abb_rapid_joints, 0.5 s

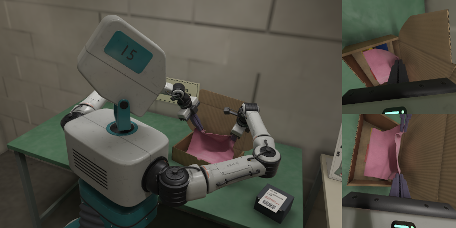R joints 94 34 -87 74 -88 65 -59, 662 -136 171, 40 34 -85, 89 7 44, 2. L joints 107 23 -110 78 -85 52 146, 647 54 155, 44 -28 -85, 89 6 44, 2. Torso joints 334. Camera -457 -604 901, 70 54 -47, 63 -77 5
T_ROB_R: MoveAbsJ [94.0,34.1,-86.7,73.5,-87.8,64.7,-59.1], vmax, fine, tool0;
T_ROB_R: g_MoveTo 1.9;
T_ROB_L: MoveAbsJ [107.0,22.9,-109.8,78.3,-84.5,51.7,146.0], vmax, fine, tool0;
T_ROB_L: g_MoveTo 2.5;
Set_torso [334.2];

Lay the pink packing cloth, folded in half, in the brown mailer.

T_ROB_R: MoveAbsJ [92.1,36.0,-87.6,77.1,-89.7,61.9,-57.3], vmax, fine, tool0;
T_ROB_R: g_MoveTo 2.9;
T_ROB_L: MoveAbsJ [106.6,23.1,-112.3,80.4,-85.9,48.8,148.3], vmax, fine, tool0;
T_ROB_L: g_MoveTo 3.1;
